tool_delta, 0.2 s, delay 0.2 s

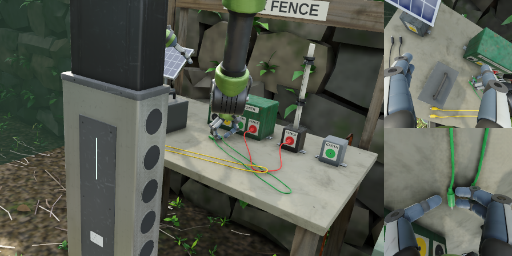R 172 549 1392, -18 98 1, -89 -16 -43, 23, tips 0 -20 128, 12 20 131, -12 20 130. L -55 271 1519, 30 82 49, 94 -17 -30, 126, tips 0 75 145, 12 -74 147, -12 -74 147. Base. Camera 552, 3 35 94, 100 -9 0

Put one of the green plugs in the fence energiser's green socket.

R502500508499500500504t500495505i500499500m500500500 L500500501 B500500500
